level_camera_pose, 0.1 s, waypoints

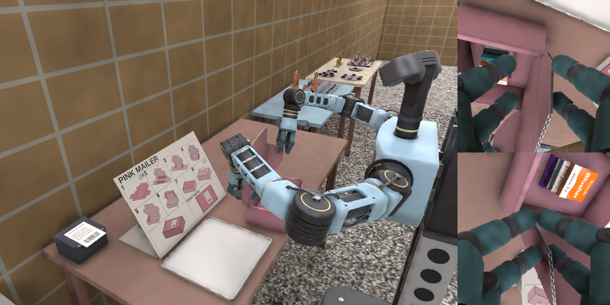R 213 602 1181, -20 91 -36, 6 -35 -93, 0, tips 19 -5 128, 19 11 127, -19 16 130, -19 0 128. L 48 606 890, 16 92 37, -98 10 19, 28, tips 19 22 131, 19 -22 131, -19 -22 131, -19 22 131. Base. Camera 789, -1 46 89, 100 2 0
R553650545480591464506465407000t500500500i500500500m500500500r500500500 L512651472516592537402510519028t500500500i500500500m500500500r500500500 B500500500

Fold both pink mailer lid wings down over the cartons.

R553651545480591464507464407000t500505498i500492497m500486494r500511494 Li500501500m500501500 B500501500
